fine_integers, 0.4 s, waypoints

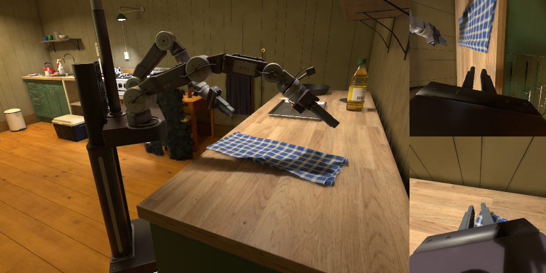R 666 -579 1032, 64 -43 -63, -42 -89 18, 20. L 468 -151 989, 44 -77 -47, -15 45 -88, 18. Camera 52 -1214 1297, 24 90 -35, 96 -28 -5
66635,-57916,103186,25211,-4597,11118,1990,46842,-15080,98858,-5219,23932,-14083,1799

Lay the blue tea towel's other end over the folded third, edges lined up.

63914,-57767,105011,25714,-5856,10609,1990,46239,-13216,100539,-3759,24381,-12919,1799
